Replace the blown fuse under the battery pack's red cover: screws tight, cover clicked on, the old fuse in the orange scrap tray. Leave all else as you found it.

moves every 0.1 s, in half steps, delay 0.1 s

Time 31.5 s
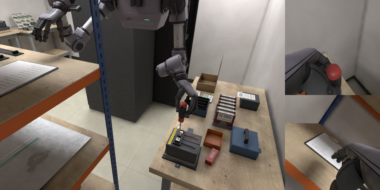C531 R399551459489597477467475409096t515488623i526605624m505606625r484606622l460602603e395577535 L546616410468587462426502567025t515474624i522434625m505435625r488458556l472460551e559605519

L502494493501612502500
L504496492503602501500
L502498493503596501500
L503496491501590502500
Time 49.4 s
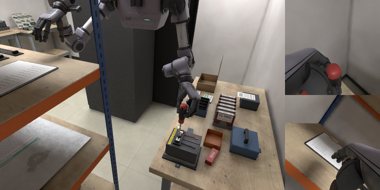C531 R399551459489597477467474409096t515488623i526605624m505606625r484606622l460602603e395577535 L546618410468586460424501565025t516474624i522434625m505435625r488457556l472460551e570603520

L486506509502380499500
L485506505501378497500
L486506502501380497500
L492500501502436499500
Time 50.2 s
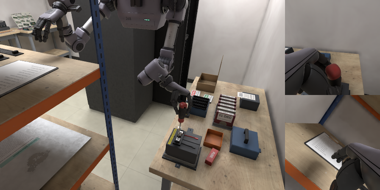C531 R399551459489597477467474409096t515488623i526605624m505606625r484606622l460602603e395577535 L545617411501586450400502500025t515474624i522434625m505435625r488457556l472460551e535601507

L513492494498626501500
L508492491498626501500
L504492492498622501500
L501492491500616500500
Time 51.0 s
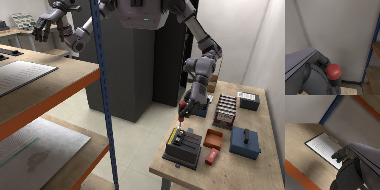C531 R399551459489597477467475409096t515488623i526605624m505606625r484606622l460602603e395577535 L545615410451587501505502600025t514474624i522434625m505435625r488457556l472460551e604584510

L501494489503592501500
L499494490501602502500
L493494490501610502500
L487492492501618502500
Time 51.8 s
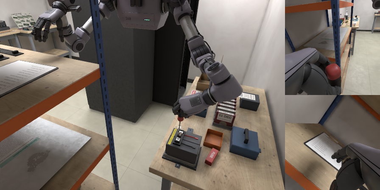C531 R399551459488597477467474409096t515488623i526605624m505606625r484606622l460602603e395577535 L544614409490587549599502517025t514474624i522434625m505435625r488457556l472460551e576574468

hold
hold
hold
L500500500
hold
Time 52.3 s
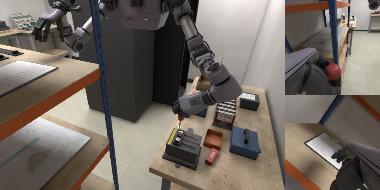C531 R399551459489597477467474409096t515488623i526605624m505606625r484606622l460602603e395577535 L544614409491586550599502515025t514474624i522434625m505435625r488457556l472460551e574574467

hold
L500512500
L500526500
L500526500
L502518499500492500500
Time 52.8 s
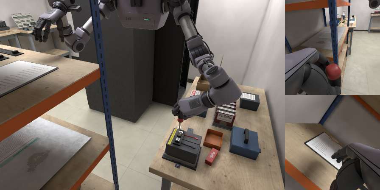C531 R399551459489597477467474409096t515488623i526605624m505606625r484606622l460602603e395577535 L544617410491586550599502515025t514474624i522434625m505435625r488457556l472460551e573574467

L508510498499452498500
L513510502499408498500
L514508512500386500500
L509508516501382502500
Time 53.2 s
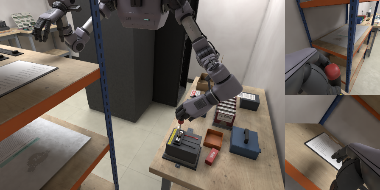C531 R399551459489597477467474409096t515488623i526605624m505606625r484606622l460602603e395577535 L546618408472587541583500555025t515474624i522434625m505435625r488457556l472460551e585578476

L503508516501392502500
L501508516499400503500
L499508515499408503500
L497508516499408503500
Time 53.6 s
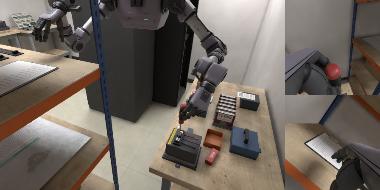C531 R399551459489597477467474409096t515488623i526605624m505606625r484606622l460602603e395577535 L546618409452587511524501597025t515474624i522434625m505435625r488457556l472460551e607578501

L498506513498406501500
L498506513498398501500
L495506512500390500500
L493506511500384500500
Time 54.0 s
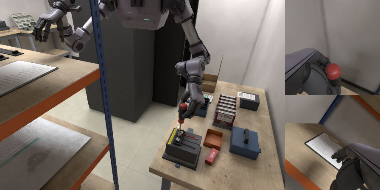C531 R399551459489597477467474409096t515488623i526605624m505606625r484606622l460602603e395577535 L546618410455586477457502590025t515474624i522434625m505435625r488457556l472460551e592594517

L490508509500380500500
L489508510502380499500
L487506506502380499500
L485508505501380497500
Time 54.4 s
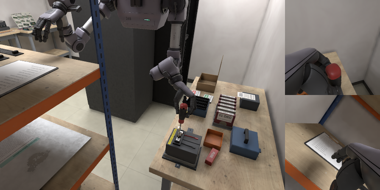C531 R399551459489597477467474409096t515488623i526605624m505606625r484606622l460602603e395577535 L546618410487586451404501527025t515474624i522434625m505435625r488457556l472460551e550605518

L486506502501382497500
L492500502502436499500
L501490502502510499500
L509488503502574499500
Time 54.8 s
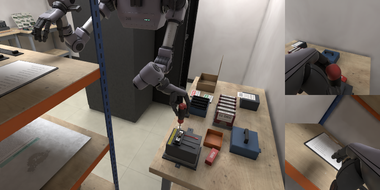C531 R399551458488597477467474409096t515488623i526605624m505606625r484606622l460602603e395577535 L545618410516586452405502470025t514474624i522434625m505435625r488457556l472460551e531599501

L513486500500606500500
L513490496498620501500t506464485i498521492
L513492494498626501500
L508492491498624501500
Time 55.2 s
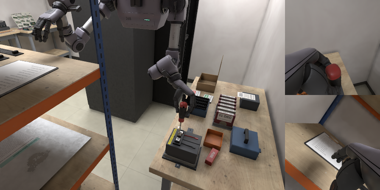C531 R399551459489597477467475409096t515488623i526605624m505606625r484606622l460602603e395577535 L546616410480587454410502543025t515474624i522434625m505435625r488457556l472460551e547605516

L506492492498624501500
L504492492501616502500
L502494493501604502500
L499496492501596502500
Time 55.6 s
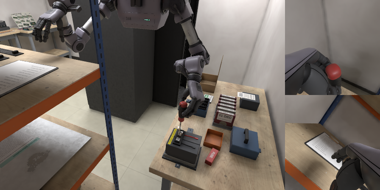C531 R399551459489597477467475409096t515488623i526605624m505606625r484606622l460602603e395577535 L546615410453587485472502596025t515474624i522434625m505435625r488457556l472460551e591594516

L499498492503592501500
L501494489503590501500
L501494489501590502500
L499494490501598502500
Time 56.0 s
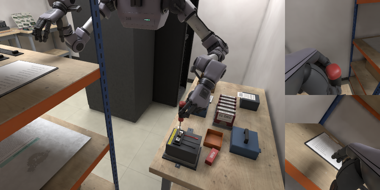C531 R399551459489597477467474409096t515488623i526605624m505606625r484606622l460602603e395577535 L545615410454587517537501593025t516474624i522434625m505435625r488457556l472460551e608577502

L493492490501610502500
L489490491501618502500
L486492496503618501500
L487492500503586501500
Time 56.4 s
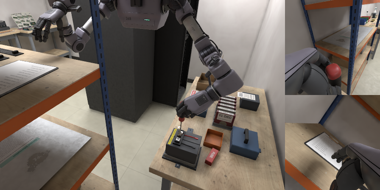C531 R399552459488597477467474409096t515488623i526605624m505606625r484606622l460602603e395577535 L546615409479587545591502541025t516474624i522434625m505435625r488457556l472460551e590577479

L490492503502536499500
hold
L500498500
L499498498502500499500
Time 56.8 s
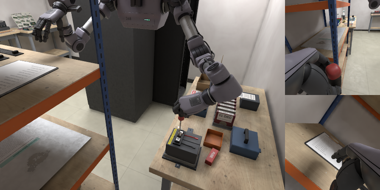C531 R399551459489597477467474409096t515488623i526605624m505606625r484606622l460602603e395577535 L545614410491587549599501515025t516474624i522434625m505435625r488457556l472460551e574574467

hold
hold
hold
L497506499
L497514499
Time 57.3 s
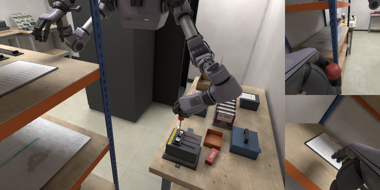C531 R399551459489597477467474409096t515488623i526605624m505606625r484606622l460602603e395577535 L545614409491586550599501515025t516474624i522434625m505435625r488457556l472460551e574573466

L497518499
L500516500
L500514500
L502514499500492500500t503464485
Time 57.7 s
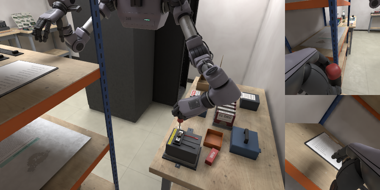C531 R399551459489597477467474409096t515488623i526605624m505606625r484606622l460602603e395577535 L544617409491586550599501515025t516474624i522434625m505435625r488457556l472460551e572574466

L508512498497452499500
L513508502499408498500
L516508512500384500500
L509508514501382502500
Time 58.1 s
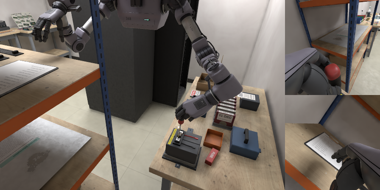C531 R399551459489597477467474409096t515488623i526605624m505606625r484606622l460602603e395577535 L545618408473587541583500555025t515474624i522434625m505435625r488457556l472460551e584578476

L505508515499392503500
L503508516499402503500
L500508515499408503500
L498508513499406503500
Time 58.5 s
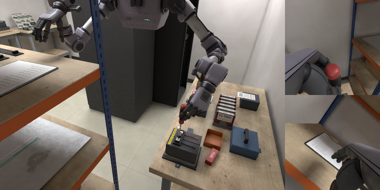C531 R399551459489597477467475409096t515488623i526605624m505606625r484606622l460602603e395577535 L546618409452587511524501597025t515474624i522434625m505435625r488457556l472460551e607578501

L498506513499406503500
L498506513498400501500
L496506514497392499500
L494506513500382500500
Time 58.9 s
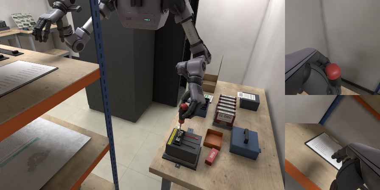C531 R399552459489597477467474409096t515488623i526605624m505606625r484606622l460602603e395577535 L547618409455586477457502590025t515474624i522434625m505435625r488457556l472460551e593593516

L491506511500380500500
L490508509499378498500
L486508509501378497500
L485506505502378499500
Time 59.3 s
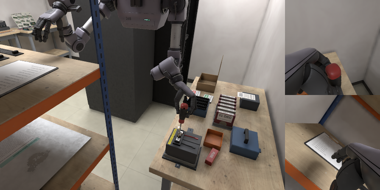C531 R399551459489597477467474409096t515488623i526605624m505606625r484606622l460602603e395577535 L546618410487586451404501527024t515474624i522434625m505435625r488457556l472460551e551605518

L484506503502384499500
L490500503501436497500
L501490502501510497500
L511488503502574499500
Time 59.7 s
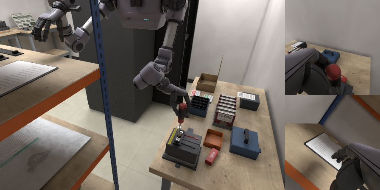C531 R399551458488597477467474409096t515488623i526605624m505606625r484606622l460602603e395577535 L545618411516586452405502470025t514474624i522434625m505435625r488457556l472460551e531599501

L514486498500606500500
L513490496498622501500
L513492494498624501500
L508490491498626501500
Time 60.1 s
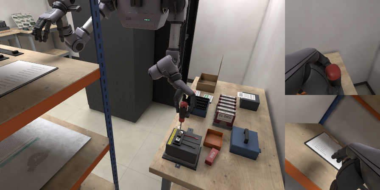C531 R399551459489597477467475409096t515488623i526605624m505606625r484606622l460602603e395577535 L546616410479587454410501543025t514474624i522434625m505435625r488457556l472460551e547605516

L503492489498622501500
L501494491500614500500
L499494492501604502500
L499494492501598502500
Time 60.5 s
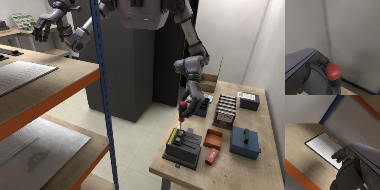C531 R399551459489597477467475409096t515488623i526605624m505606625r484606622l460602603e395577535 L546615410453587484472502596025t514474624i522434625m505435625r488457556l472460551e590595516

L501496489503594501500
L501496489503590501500
L498494488501594502500
L494492489501604502500
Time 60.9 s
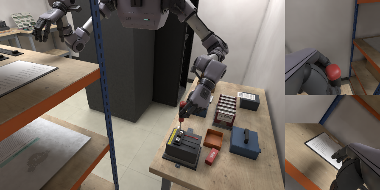C531 R399551459489597477467474409096t515488623i526605624m505606625r484606622l460602603e395577535 L546615409454587518537501593025t514474624i522434625m505435625r488457556l472460551e608577501

L489492491501614502500t506463485
L486492494501622502500
L485492499503616501500
L488490502503578501500
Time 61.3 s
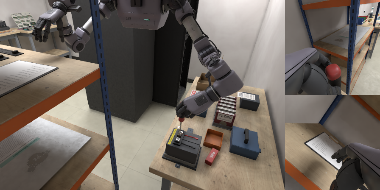C531 R399551459488597477467474409096t515488623i526605624m505606625r484606622l460602603e395577535 L545615409480587545592502539025t515474624i522434625m505435625r488457556l472460551e588577478

L492490502503534501500
hold
hold
hold
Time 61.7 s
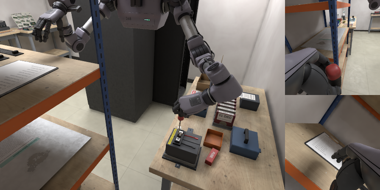C531 R399551459489597477467474409096t515488623i526605624m505606625r484606622l460602603e395577535 L544614409491586550599502515025t515474624i522434625m505435625r488457556l472460551e574573467

L500500500
hold
hold
L502508499
L502514499
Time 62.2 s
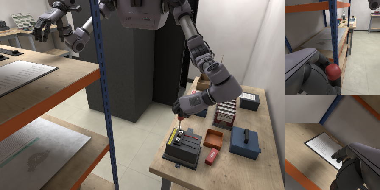C531 R399551459489597477467474409096t515488623i526605624m505606625r484606622l460602603e395577535 L544614409491586550599502515025t515474624i522434625m505435625r488457556l472460551e574573466

L502516499
L502514499
L502514499
L502514499499494498500
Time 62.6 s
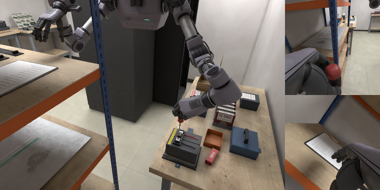C531 R399551459489597477467474409096t515488623i526605624m505606625r484606622l460602603e395577535 L545617409491586550599502516025t515474624i522434625m505435625r488457556l472460551e573574466

L506512498499454498500
L511510503499410498500
L516508512500386500500
L509508516501384502500
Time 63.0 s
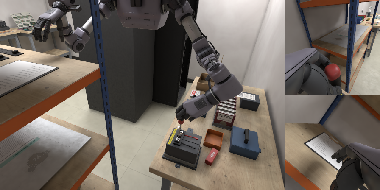C531 R399551459489597477467475409096t515488623i526605624m505606625r484606622l460602603e395577535 L546618408473587541584500554025t516474624i522434625m505435625r488457556l472460551e585578476

L506508517501392502500
L502508518499402503500
L499508515499408503500
L497508516499410503500
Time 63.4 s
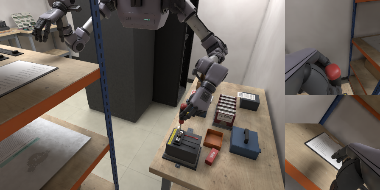C531 R399551459489597477467475409096t515488623i526605624m505606625r484606622l460602603e395577535 L546618409452587511525501597025t516474624i522434625m505435625r488457556l472460551e607578501

L496506514498408501500t503463485
L496506514498402501500
L495506512500392500500
L495506512500384500500
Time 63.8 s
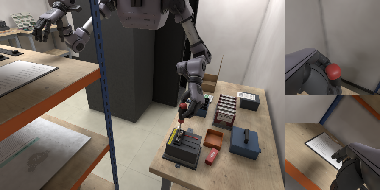C531 R399551459489597477467474409096t515488623i526605624m505606625r484606622l460602603e395577535 L546618410454586478459502591025t516474624i522434625m505435625r488457556l472460551e593593517

L491506511500376500500
L487508511502374499500
L483508507502376499500
L485508505501376497500
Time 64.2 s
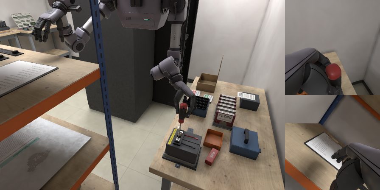C531 R399551459489597477467474409096t515488623i526605624m505606625r484606622l460602603e395577535 L546618411486586451404501528025t516474624i522434625m505435625r488457556l472460551e550605518

L484508501501378497500
L485506500501394497500
L492504501502438499500
hold
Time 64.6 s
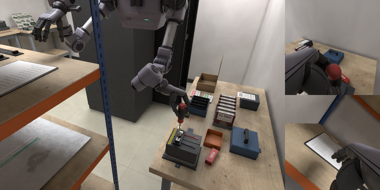C531 R399551459488597477467474409096t515488623i526605624m505606625r484606622l460602603e395577535 L544618411526586455412502453025t515474624i522435625m505435625r488457556l472460551e530597498

hold
hold
hold
L501492502
L501480502500506500500
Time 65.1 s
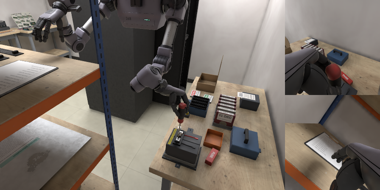C531 R399551459489597477467474409096t515488623i526605624m505606625r484606622l460602603e395577535 L545618411527586457414502450025t515474624i522435625m505435625r488457556l472460551e529595495

L505474503500542500500
L510480505500584500500
L516490512500604500500
L520492508499610498500
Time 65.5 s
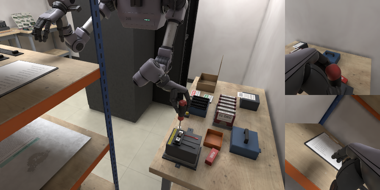C531 R399551459489597477467474409096t515488623i526605624m505606625r484606622l460602603e395577535 L545614411513587452403501476025t515474624i522435625m505435625r488457556l472460551e532599503

L519492507499610498500
L520494508498610501500
L516496510498604501500
L515496508498604501500
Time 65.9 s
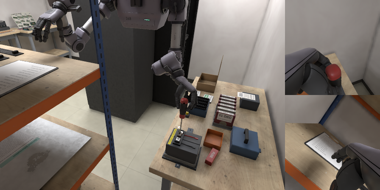C531 R399551459489597477467475409096t515488623i526605624m505606625r484606622l460602603e395577535 L547613413476587456414502551025t515474624i522435625m505435625r488457556l472460551e557605520

L511496509500598500500
L511496509501598502500
L509500510503594501500
L508500506503582501500
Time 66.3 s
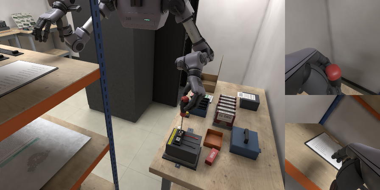C531 R399551459489597477467475409096t515488623i526605624m505606625r484606622l460602603e395577535 L549613416454587482469503595025t515474624i522435625m505435625r488457556l472460551e604586519

L506500504503574501500
L507500502503572501500
L506500500501570502500
L504500499501568502500
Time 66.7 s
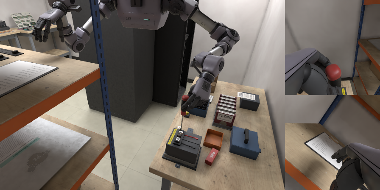C531 R399551459489597477467474409096t515488623i526605624m505606625r484606622l460602603e395577535 L550613419452587511525501597025t515474624i522435625m505435625r488457556l472460551e622561506

L503500501502576499500
L499500503502590499500
L494500502501602502500
L490502501501610502500
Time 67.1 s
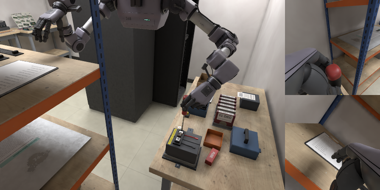C531 R399551459489597477467474409096t515488623i526605624m505606625r484606622l460602603e395577535 L551614420465587535571501570025t515474624i522435625m505435625r488457556l472460551e614567495

L488502502503596501500
L492498501504556499500
L501498502
Lt504464485i499519493m500517492
